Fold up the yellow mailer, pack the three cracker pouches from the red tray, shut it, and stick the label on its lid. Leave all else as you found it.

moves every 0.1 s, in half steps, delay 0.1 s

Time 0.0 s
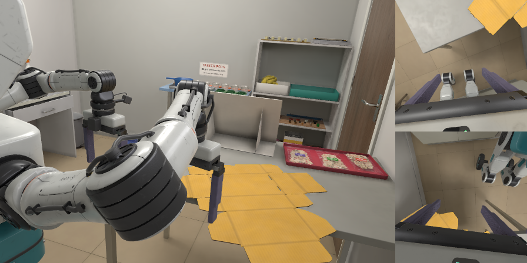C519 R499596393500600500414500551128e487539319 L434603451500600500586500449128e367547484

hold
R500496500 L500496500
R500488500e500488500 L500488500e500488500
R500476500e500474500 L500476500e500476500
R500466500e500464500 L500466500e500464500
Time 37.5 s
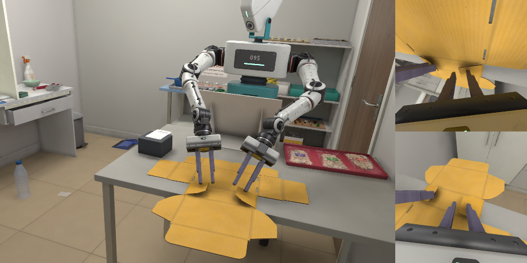C519 R514621473510571430401516502032e490541586 L544620465455569444589536473032e629548549

R461426518508520499500 L542434502500496474500
R446444531516520505516 L560454511506496472517
R440474547525514504500 L574482522515500474500
R442502562530508500513 L581506532523502477513
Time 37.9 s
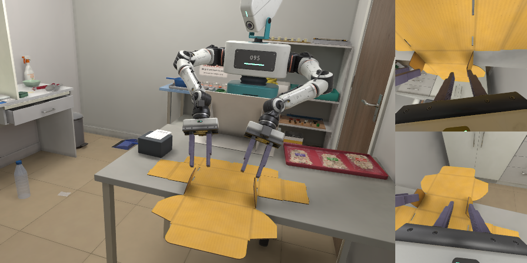C519 R506608476500575433402515516048e484531588 L552608465469576443595521476049e632539547

R437520568531504499500 L588522533525502481500
R435528568528502499514e466496521 L591528530521502486514
R428538563520502500500e462500526 L591536523513502490500
R426542556512500501514e458506531 L591544517508500493513
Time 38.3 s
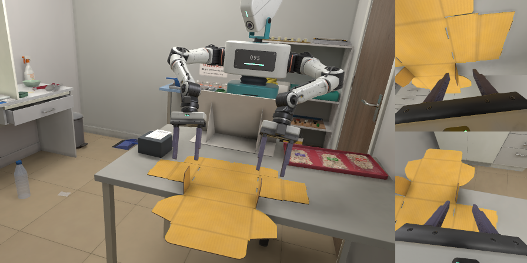C519 R491612492498588453403510523075e474528594 L574612472480588457597510477076e646536547

R424546555508500503500 L590546514506500495500
R427544552508500503507 L584542512506500495507
R440536542506500502500 L570534511504500495500e540504511
R458526528504500501500 L551526506502500497500e527502508
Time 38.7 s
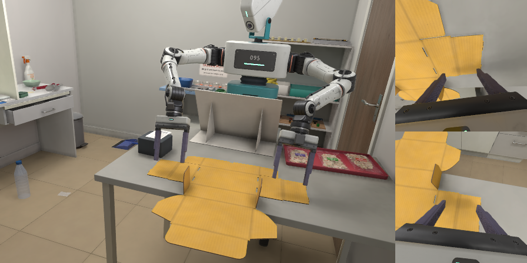C519 R477620503496590457403507524096e468530600 L591620475484590460597507477096e656539549

R478514516 L526514502e513500503
hold
hold
L500498500501500498500
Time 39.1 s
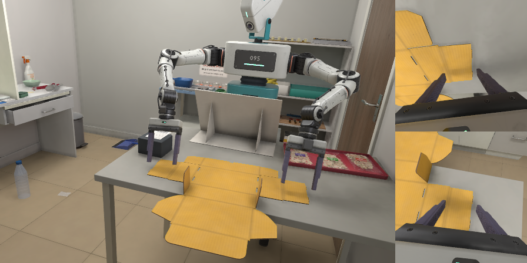C519 R471624507496591459403506524096e465532603 L597624476485591461597506477096e660539551

hold
hold
R503516502 L500516500
R508530503 L497530500500502500500
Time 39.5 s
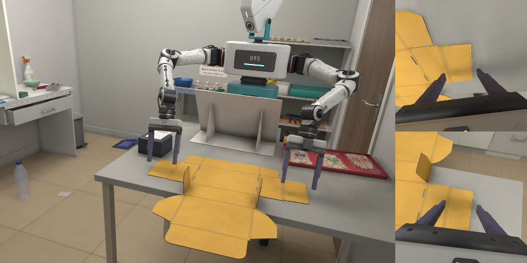C519 R471624507496591459403506524096e465533603 L597624476485591462597506477096e659539550

R509530502 L493528502
R511516499 L489516501
R515506497 L485506503
R518502496 L484502505
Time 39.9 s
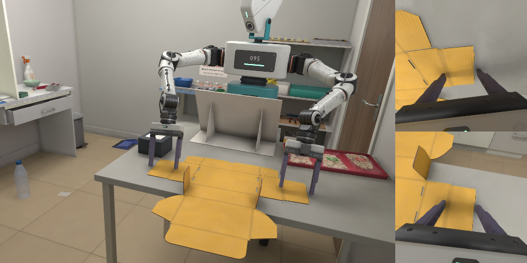C519 R473629507496591459403506524096e466535602 L596629476485591462597506476096e658541550

R514502495500500503500 L486502505498500499500
R512500497502500504500e514490485 L489500504498500496500
R512496497503500510500 L488496503497500490500
R514488495503500515500 L486488502497500485500
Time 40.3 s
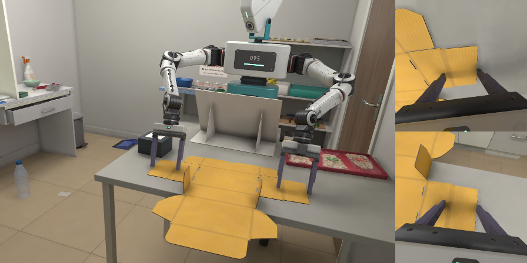C519 R474629507492592461403502525097e469533599 L595629477489591461597502477097e654540549

R516478495503498515500 L482478504497502485500
R522466494503498510500 L478466506497502490500
R532454492500498500500 L468454508500502500500
R540448491497498490500 L459446511503502510500
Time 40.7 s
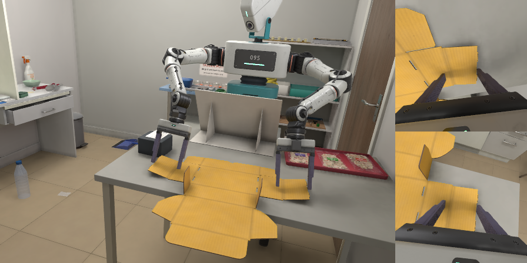C519 R475625506482591463404491525098e472529596 L594625477499591458597490477098e650538548

R550450488495498484500 L452450513505502516500
R549462490496498482500 L452462513504502518500
R515494497 L486492505503502512500
R475522506499498492500e482508517 L525522494504502508500
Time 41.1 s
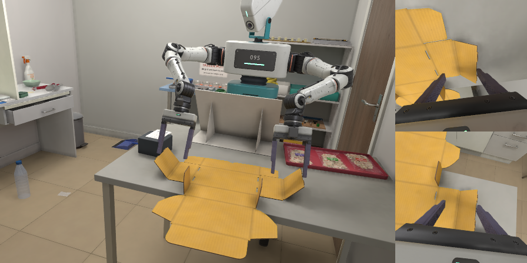C519 R482614505487591461403497525098e470524597 L587614479493591459597497477098e651534548

R453534512499500492500 L547534488502500507500
R447530512 L554530486501500506500
R467546510498500493500 L533544493501500508500
R490560503497500490500 L510560497503500510500e505526506
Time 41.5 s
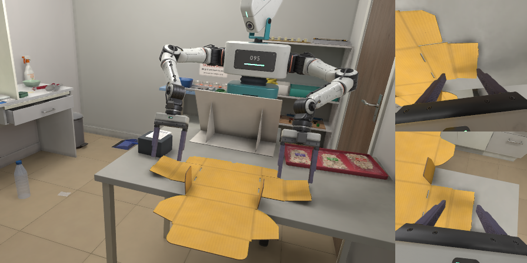C519 R473620507492591460403502524096e466530601 L596620476489591461597502476096e659538550

R512542497498500493500 L488542503502500507500
R526504492 L472506506
R528476494 L471476508
R528462494501500498491 L471460508499500502491
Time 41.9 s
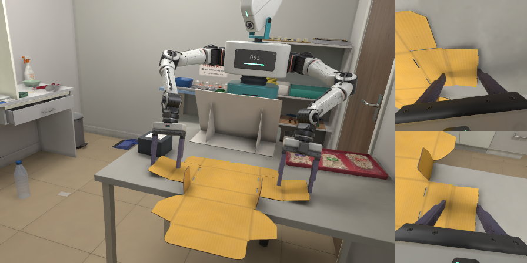C519 R475626506495591459403505525097e467532601 L594626477486591462597506477098e657540550

R540454491499498494500 L459452511502502507500
R551450489497498488461 L449452514504502511461
R558464487497498485500 L441464515503502515500
R553480488497498485460 L445480513503500515460
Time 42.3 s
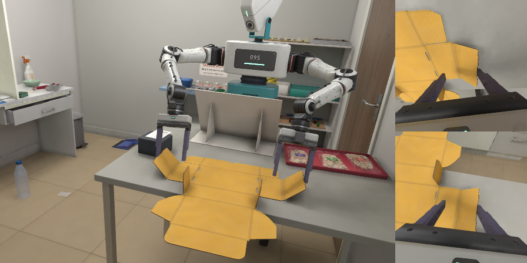C519 R483616505499591458404510524076e467528601 L586616479482591462597510476087e656536549

R547500488498500486467e508502493 L452500513505500514460
R540518491497500488500e510512490 L459518511503500512475
R543536490497498490500e516522489 L459534511503502512500e486518499
R540544491497500490500 L461542511503502510500
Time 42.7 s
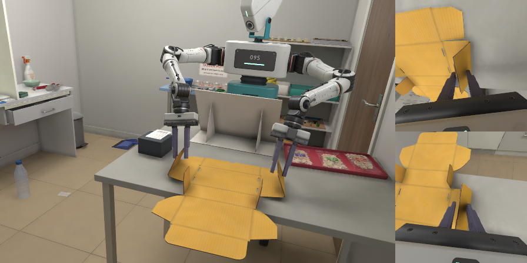C519 R491616502506590456405518524033e468529599 L578616481474590464596518477033e653538549

R536540493497500490500 L465540509501500508500
R525538497499498492500 L478536506502500507500
R512540501 L493528499
R508536503 L496516499
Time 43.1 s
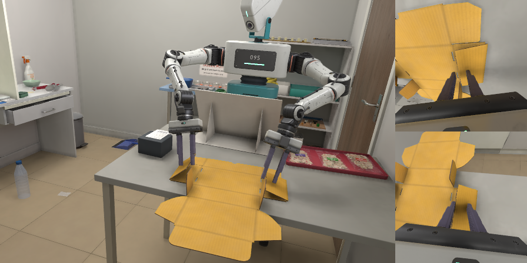C519 R497622500510588454405523523038e471533597 L572625483469589466594524477032e649543549

R502518504 L500494497500500500500
R499494504 L502470497
R495460506502500497504 L505442496500500497500
R491432508503500502510e484456511 L511422499499500494503
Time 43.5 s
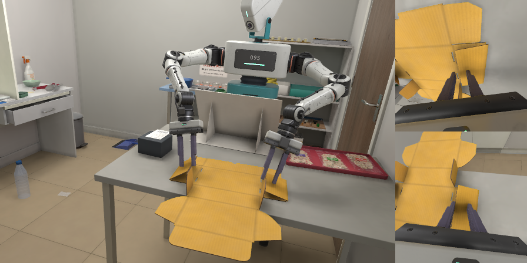C519 R497621501511589455405523523033e470532598 L572621482469589466594524477032e651540549

R485416513504500508503e486440515 L521414506499500492500
R487424530507500511514e486442515 L525424520500500487514
R509462557510500510500e483454522 L517462553504502488500
R533500579512500507514e485470519 L505500585509502489514
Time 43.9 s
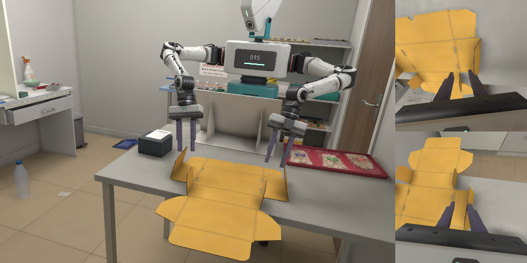C519 R495605506505591458404517524045e466520602 L576605486476591465596517476046e656531549

R544522587514498505500e488482516 L502524598509500489500
R539532583512498504540e491488511 L502532592509502489515
R519556567509500505500e494506505 L515558569507502491500
R499576547508500506510e501520496 L524576541503500492507
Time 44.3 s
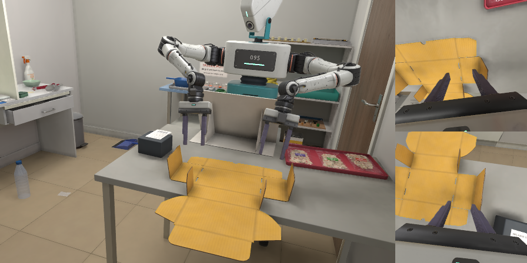C519 R503610524502594466404510524075e464518605 L577610506483594471596510476075e658532550

R490574530505498506500 L522572520502500494500
R489554517 L518554509501500496500
R494526508 L509528505500500497500
R496508502
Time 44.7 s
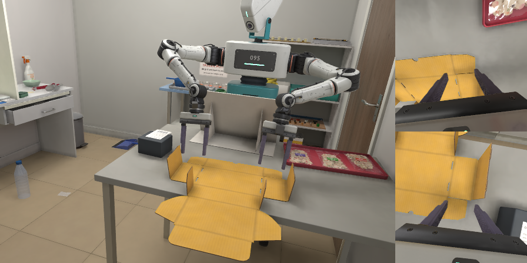C519 R501624530499595469403506524083e464522604 L582624510487595472597506476082e659537550

hold
hold
R515516494502502501500 L512516491500502500500e506500502
R529530492 L521530486e508506503
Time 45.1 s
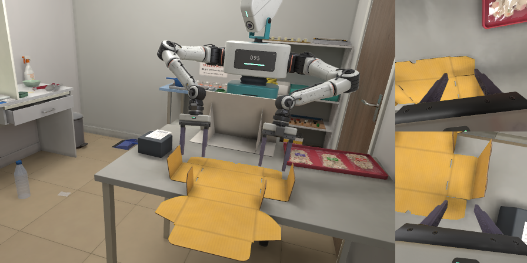C519 R502625529498595469403506524083e465523603 L582625509487595471597506476082e659537550

R526526492500502500500 L512528491
R516516495 L494516501
R515506497 L484506505
R518502496 L482502504
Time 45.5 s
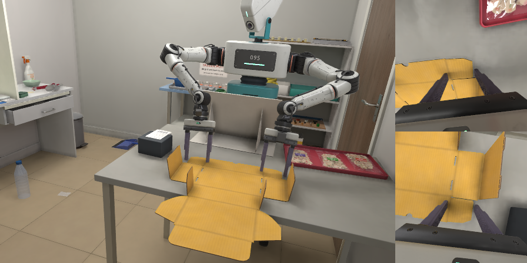C519 R507629528498595469403506525083e469526599 L583629509487595472597506475083e658539550

R515500497500500503500 L488500503500500497500
R515500497500498503500 L486498505500502497500
R514496495501498508500 L484494505498502493500
R516490495503498512500 L484490505495502486500
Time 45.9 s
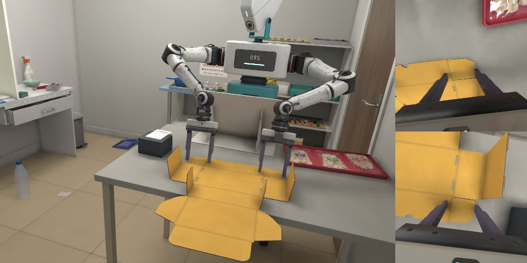C519 R507629528492595470403500526085e472525596 L582629509492595470597500476084e655539549

R519480495505498514500 L481480505495502486500
R525468494503498510500 L475468506497502490500
R535454491498498496500 L464454510500500503500
R536450493497498485500 L463448512503502515500
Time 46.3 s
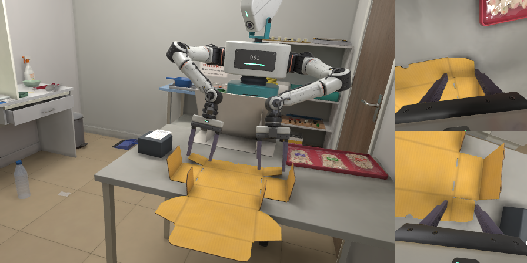C519 R509623527483595473404490526086e476521593 L580623509502595467597490476085e648535547

R504472501495498481500 L495472504505502519500
R466506511495498481500e447502542 L536506493505502519500
R460542509497500485500 L540542491505500516500
R486560502497500488500 L515562497505500514500
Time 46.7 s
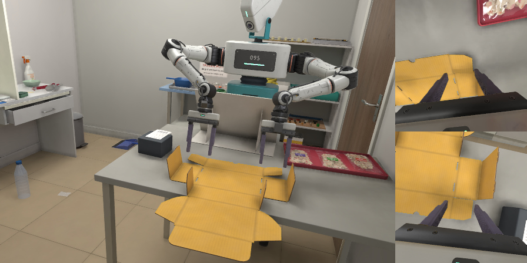C519 R506621528494595470403501525083e470520598 L583621508491595470597501475082e656534549

R512544497 L489546501502500507500e494518501
R526510492 L472508506
R526480492498500499500 L471478508
R528464494500500497493 L474466508500500503493
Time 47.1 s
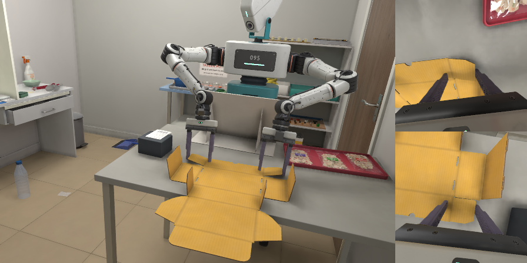C519 R508627527497595469403505525085e469525598 L581627509488595471597505476084e657538550

R539456492498500493500 L461456511501502508500
R549454490497498488468 L452454513503502512469
R553462488497496485500 L448462515505502514500
R548474487497496485473e504490498 L452474513505504514476
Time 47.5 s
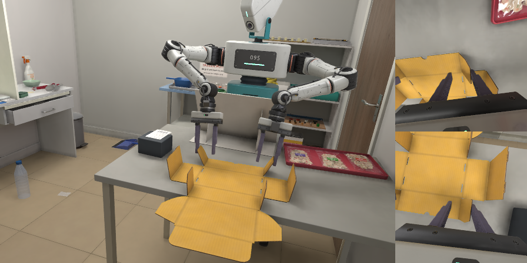C519 R517618526503595468404512524053e470521598 L573618511482595473596511475053e655535549

R547490488495494481500e495508504 L455490513505508519500
R543508490494490478500e489522507 L457506513507510523500
R540526491496488476500 L459524511507512523500
R542534492496488476500 L460534509507512523500
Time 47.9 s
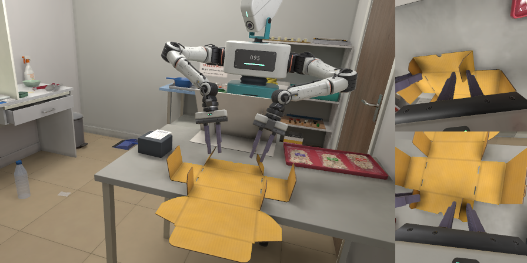C519 R525618523517592465405525519032e469523598 L564618514468592478592525470032e656537549

R529536495498492480500 L472536506505506519500
R518530496498498486500 L484532505503502512500
R507522498 L492522504502500507500
R503512500 L496512502
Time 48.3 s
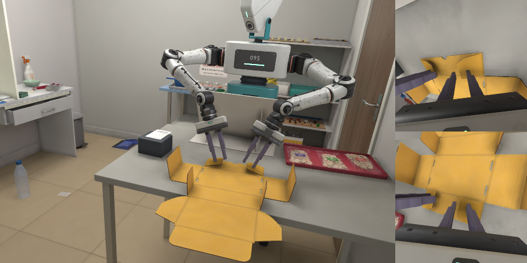C519 R531625522530588465408537514032e469533599 L559625515456588483587537468032e656545551

R500494500500502503500 L503490500500498497500
R494476501501502506500 L507470498496496492500
R490456503501504508500 L514444495495494486500e495454491
R485444503502506514500 L521430493493492482508
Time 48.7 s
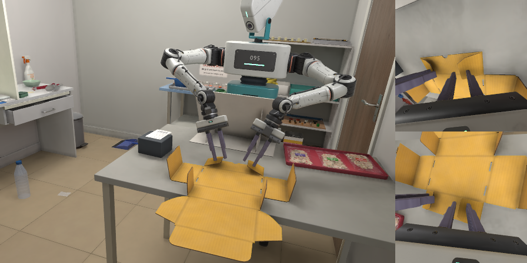C519 R530622522527589464407534515032e469531599 L560621515460590481589534469032e656543550

R478438506504508518500 L530432478492492478500
R472440514507508521490 L537448458488492473529
R471462534511506521500e506450502 L535474431486492472500
R473488558514504521479e506460502 L527502412485494473540
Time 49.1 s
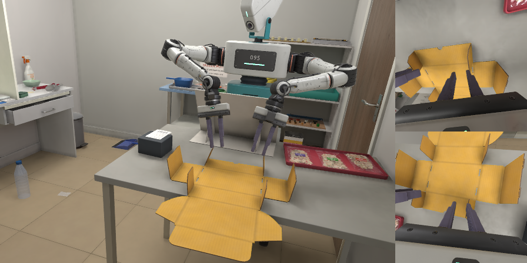C519 R525609525513593466405521521032e469520599 L566608508477593472595515473042e654532548

R478506571517502521500e503474502 L515526408486496479529
R480516575517502518490e500484503 L505542412489498489525
R484534566515502514500e505496496 L496556421491498495500
R488548549510502510500e506512492 L488560427493498499507
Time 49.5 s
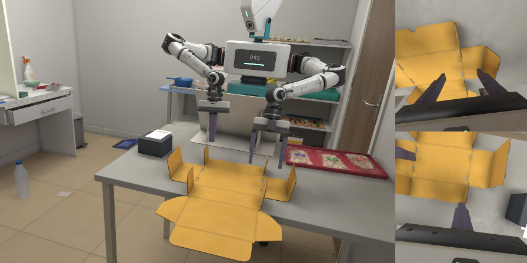C519 R520612542498598478403503525000e470514600 L569616487490592463597500475097e639535547

R492550527505500506500 L486554443494500501500
R495540509 L489540461
R499522502 L495520481
L498506493
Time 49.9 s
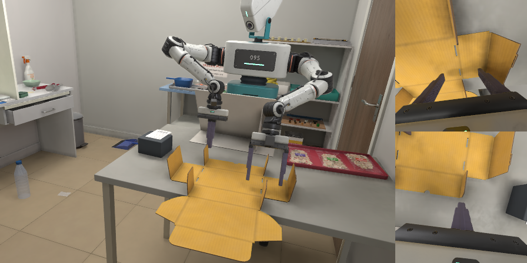C519 R519621545495598481403500525000e471518598 L567624478491592461597500475105e631541548

hold
R500500500
L500504500
L501514498
L501524498
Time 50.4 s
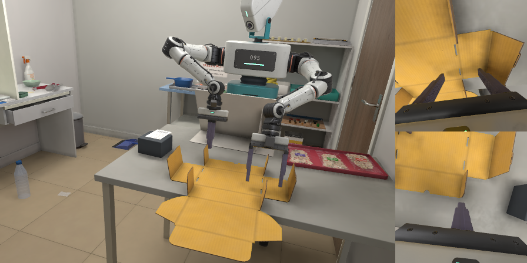C519 R519621545495598480403500525000e471518598 L567625477490591461597500475105e630542548

R499500492 L501536498
R498498483 L502542497
R498490473 L501536498
R497482465 L503544500
